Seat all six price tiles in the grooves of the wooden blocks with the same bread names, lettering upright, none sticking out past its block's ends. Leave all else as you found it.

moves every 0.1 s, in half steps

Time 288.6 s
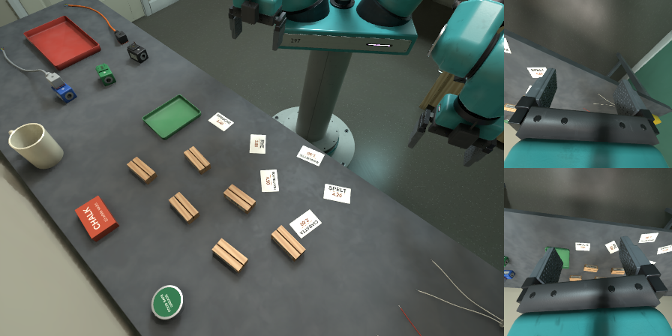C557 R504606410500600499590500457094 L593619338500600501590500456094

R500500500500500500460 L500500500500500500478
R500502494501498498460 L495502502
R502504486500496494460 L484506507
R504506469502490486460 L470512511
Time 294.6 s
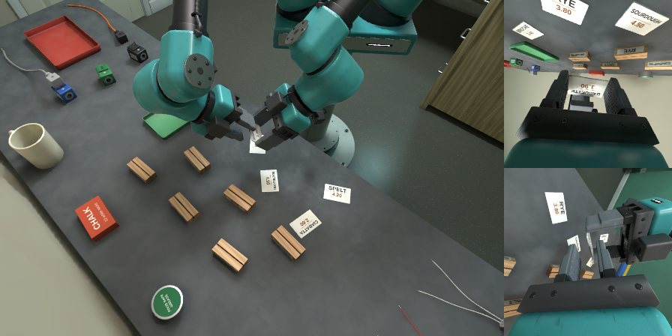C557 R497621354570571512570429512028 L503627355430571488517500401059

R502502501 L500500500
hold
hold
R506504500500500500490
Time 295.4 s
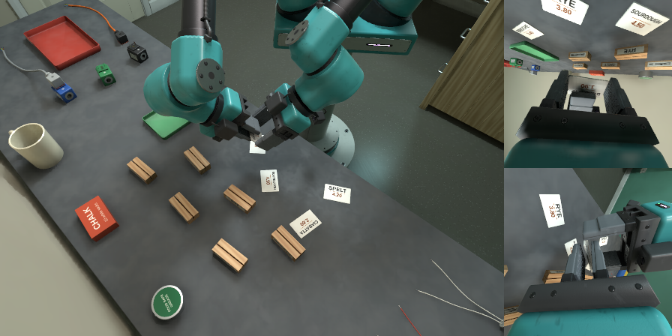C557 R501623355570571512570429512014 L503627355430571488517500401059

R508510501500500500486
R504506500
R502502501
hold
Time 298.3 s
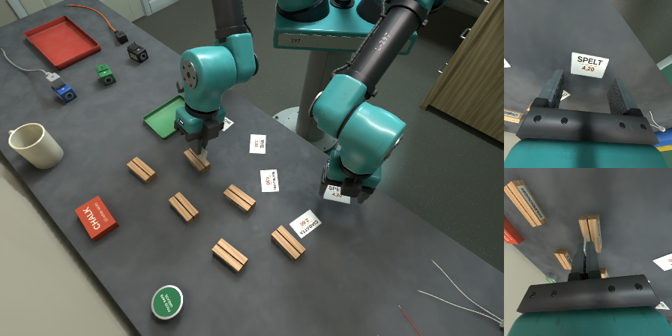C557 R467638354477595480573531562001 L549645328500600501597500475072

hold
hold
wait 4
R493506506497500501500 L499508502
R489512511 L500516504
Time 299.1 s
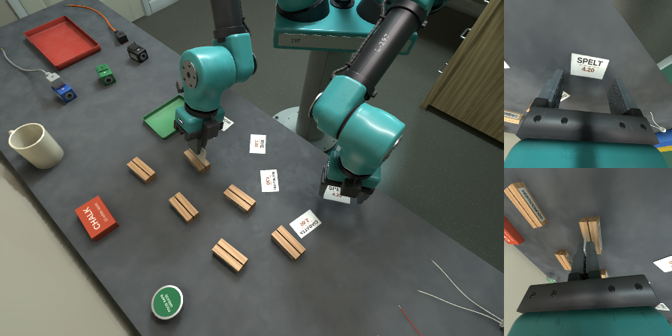C557 R466638355476595479573532561001 L549646329500600500597500475072

R493514508498500499500 L500522506
R499512502 L500524504
R500512500 L499524504501500498500
R500510500 L500520500501500498497
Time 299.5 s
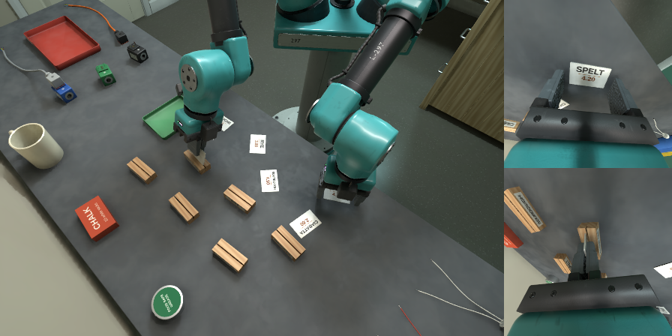C557 R466641355477595478573532561001 L548651329501600501597500475072

R499506502 L500514500
R500504500 L502508501
R500504500 L500504500500500500497
R502504501 L500504500
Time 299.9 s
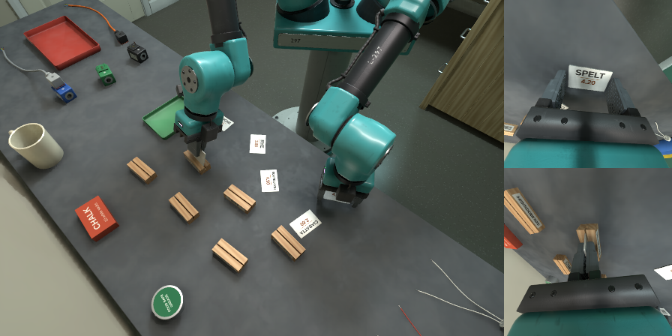C557 R466642355477595478573532561001 L549652329501600501597499475066

R501504503504500495500 L500504500500500500497
R500504500509500489500
R498502499516500483500 L500504500500500500497
R497504497519500480500
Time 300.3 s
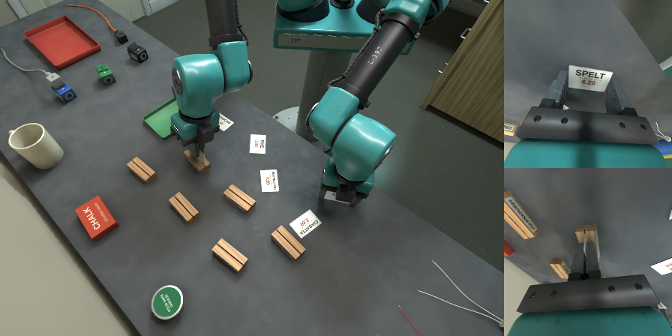C557 R466642355486598487575519563001 L549653329500600501597500475060

R498506495520500476500 L500504500500498500497
R498508495520500476500
R499508497513498484500
R499506497
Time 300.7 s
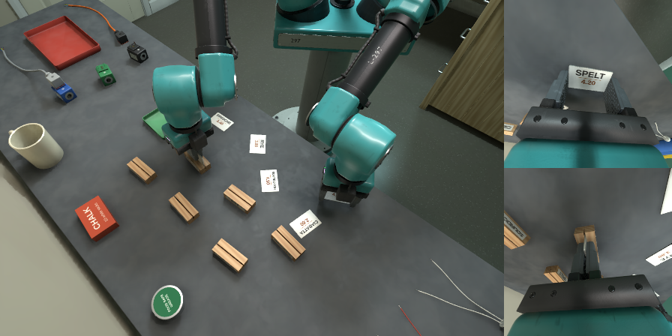C557 R465644355500600498576501565001 L549653329500600500597500476059

R498504499
hold
hold
R500502500500502500527 L500502500
R500500500 L500498500
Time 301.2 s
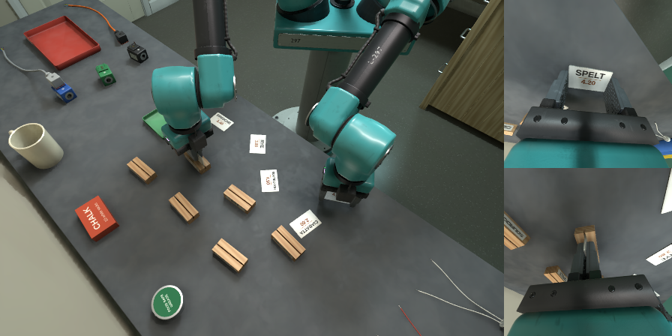C557 R465644354500600498576501564006 L549653329500600501597500476059

R500496500 L500494500
R500488500 L500490500
R504476500499502497500 L497480501501498503500
R512466496498508495500 L492468503502492505500
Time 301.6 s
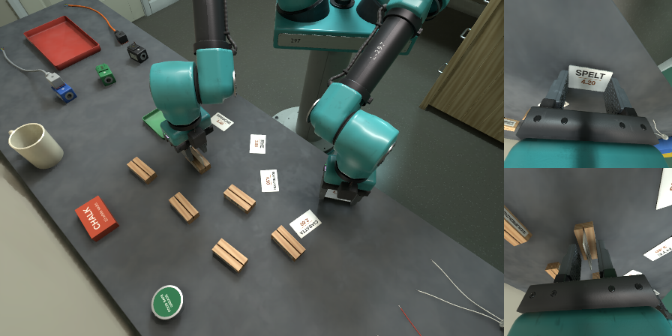C557 R466640354502600498577500563028 L548649330499600501597501477059

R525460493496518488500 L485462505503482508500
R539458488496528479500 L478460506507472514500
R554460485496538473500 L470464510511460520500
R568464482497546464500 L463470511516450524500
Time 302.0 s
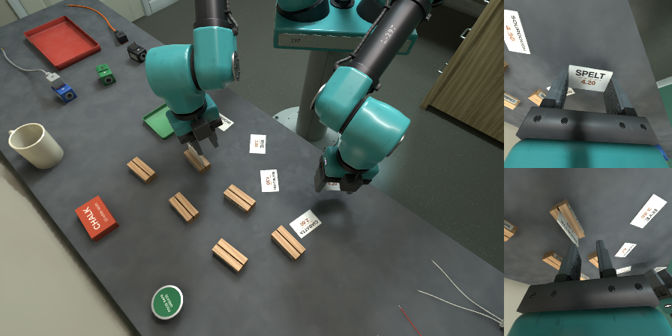C557 R476631352517598492589488543028 L543641331487599506599513503059

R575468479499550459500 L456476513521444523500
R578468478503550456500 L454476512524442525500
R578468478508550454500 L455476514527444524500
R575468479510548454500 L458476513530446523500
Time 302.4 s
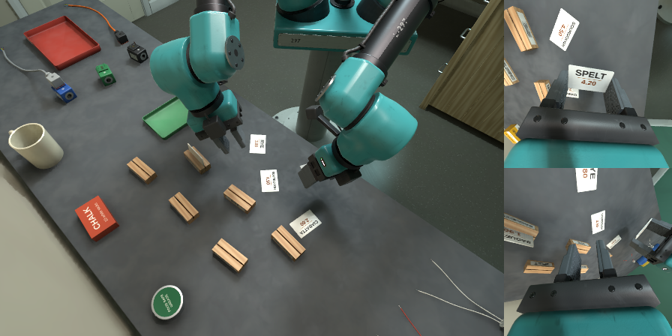C557 R493624347544588483590456507028 L533636334465593514584525548059

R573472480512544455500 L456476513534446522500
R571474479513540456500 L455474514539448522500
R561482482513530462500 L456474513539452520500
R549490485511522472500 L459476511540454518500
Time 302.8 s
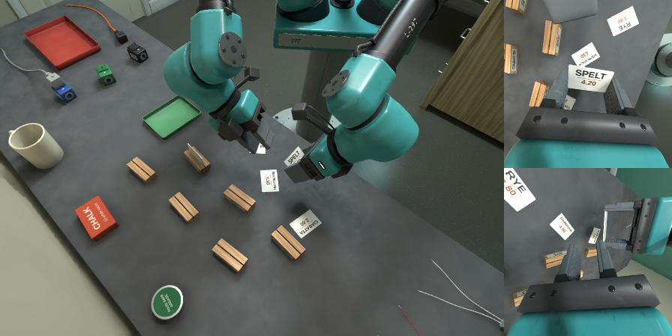C557 R507619343563574476572433480028 L523630337445581521555516582059

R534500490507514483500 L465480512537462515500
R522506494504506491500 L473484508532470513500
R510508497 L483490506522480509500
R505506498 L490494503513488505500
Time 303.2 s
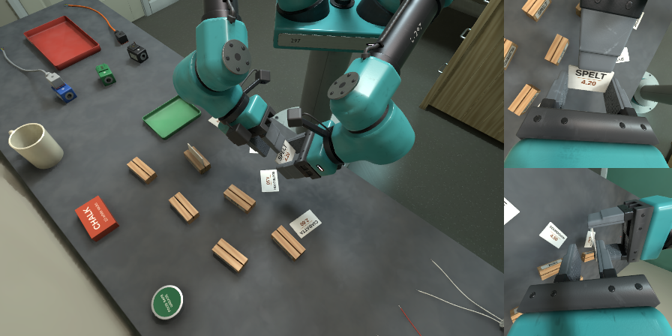C557 R511620341566571475566430475028 L518627339435572525537501593059

R503504499 L496496500507494503500
R503504499 L498498499
hold
hold
hold
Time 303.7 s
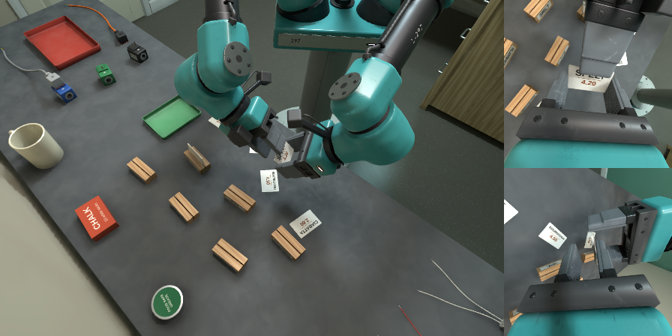C557 R512621341566571475566430475028 L517627339434571525535500594059

R504498495
R507496492500500500490
R511498489
R511500489500498500491
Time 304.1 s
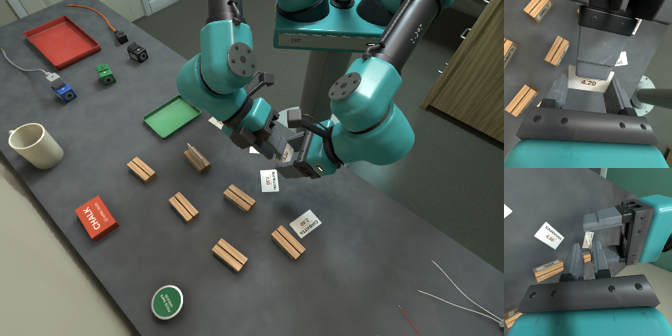C557 R514621339566571476567430475014 L517627339434571525535500594059

R512504492
R510506496
R508506497
R505506498
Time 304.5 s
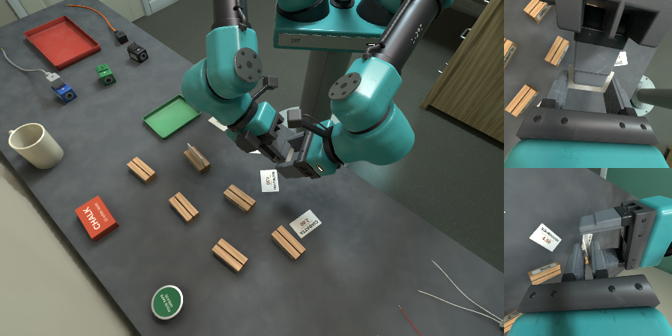C557 R516622338566571476567430475014 L517627339434571525535500594059

hold
hold
R502500501500500500486
hold
hold
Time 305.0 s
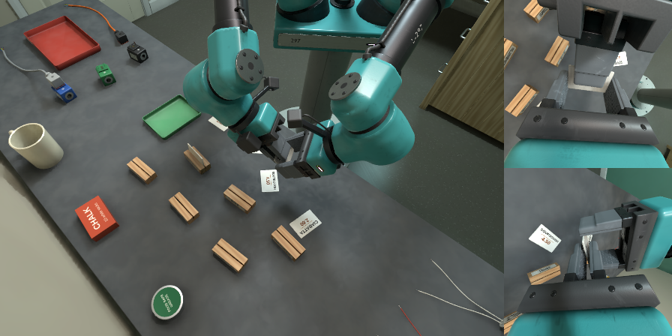C557 R516622338566571476567430475005 L517627339434571525535500594059

hold
hold
hold
L500500500500500500513
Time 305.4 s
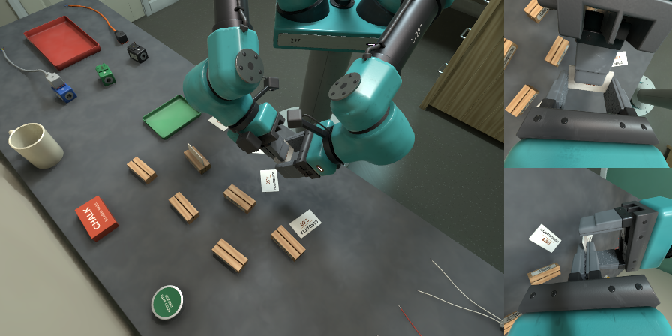C557 R516622338566571476567430475001 L517627339434571525535500594059

R500498500 L500498500
R496498499 L503496499
R490498498497498503500 L508496497498500499500
R479500498494494510500 L510496491494500498500
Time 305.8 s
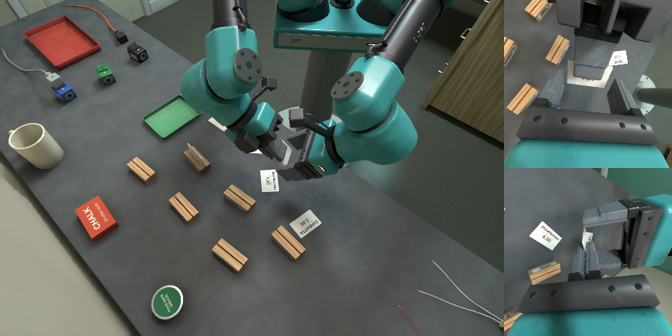C557 R514622338565572476568431477001 L518626339434571524535501594072

R470502494491490518500 L512496486491502494500
R454506490487484527500 L515502474483504489500
R441510485483476536500 L518510462474506485500
R430516480481470546500 L518518451464510477500
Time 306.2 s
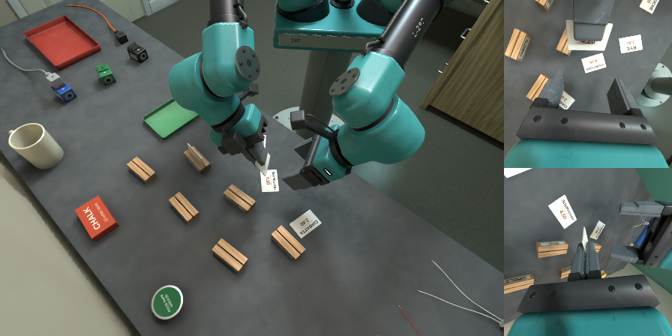C557 R503623335551583476585447496001 L522627332442580515540512591072

R427522479483464553500 L519528441458514470500
R423522478484460556500 L515538435453516466500
R420524474486458557500 L512544432452516463497
R418522473490458556500 L509542441458514466500
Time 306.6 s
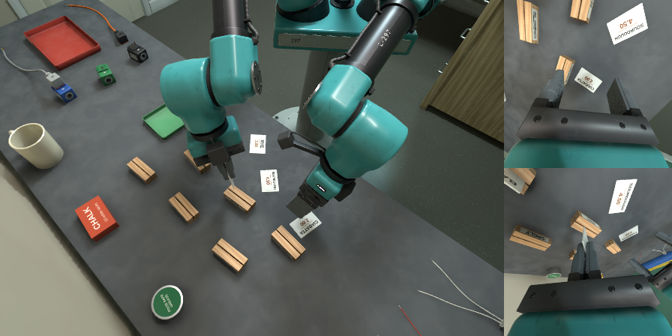C557 R486628330520595477595487528001 L525635318464593491555529578069

R420522474495456556500 L508538449466512471500
R425522476500458554500 L504530463474510479497
R431522479501462550500 L503526475483506484500
R440522482502468542500 L502518486490502492497
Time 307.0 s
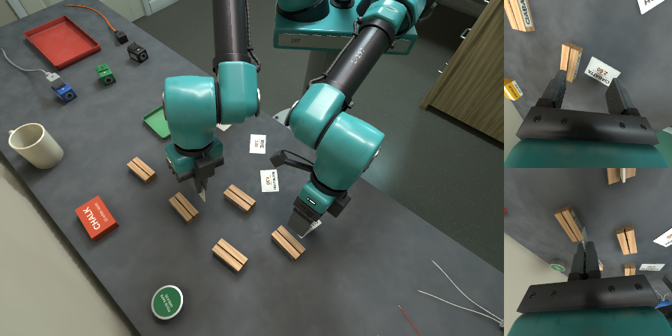C557 R470633325490597478581521556001 L526642310477595478565532569063

R452522485504474534500 L500512494495500496500
R468520489504482523500 L499506497498500499497
R479518494503490514500
R489510496501496509500 L500500500500500500497
